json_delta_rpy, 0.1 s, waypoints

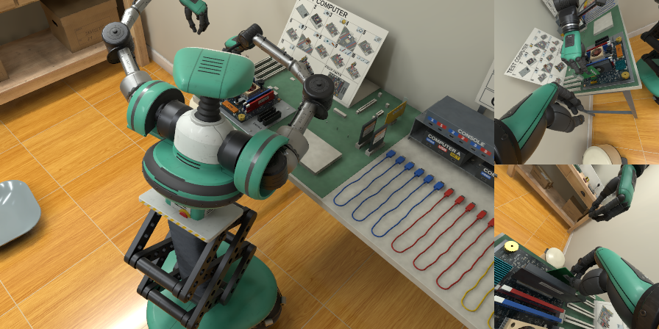R 536 214 955, 21 3 -98, 32 94 10, 0, tips 15 41 124, 24 52 126, 7 53 125, -10 42 56, -22 42 51. L 544 403 1023, 0 1 -100, -26 97 1, 6, tips 15 -37 125, 23 -57 126, 6 -57 125, -10 -40 66, -21 -39 60. Base. Camera -629 -651 1964, 55 39 -74, 57 -82 -1

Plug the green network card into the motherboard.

{"right": {"position": {"x": -1.3, "y": -0.6, "z": -8.8}, "rotation": {"roll": -0.1, "pitch": -0.4, "yaw": 1.3}, "thumb": {"thumb_x": 2.0, "thumb_y": 13.0, "thumb_z": -5.0}, "index": {"index_x": -2.2, "index_y": -7.5, "index_z": -3.3}, "middle": {"middle_x": -0.8, "middle_y": -6.9, "middle_z": -3.3}, "ring": {"ring_x": -0.2, "ring_y": 0.2, "ring_z": -0.4}, "little": {"little_x": 0.8, "little_y": -0.9, "little_z": 0.8}}, "left": {"position": {"x": -1.0, "y": 0.1, "z": -0.1}, "grip": 0.07, "thumb": {"thumb_x": 0.1, "thumb_y": 0.1, "thumb_z": 0.0}, "middle": {"middle_x": 0.0, "middle_y": -0.6, "middle_z": 0.7}, "ring": {"ring_x": 0.0, "ring_y": 0.1, "ring_z": -0.3}, "little": {"little_x": 0.3, "little_y": 0.0, "little_z": 0.1}}, "base": {"forward": 0.3, "left": -0.2, "turn_left": 0.0}}
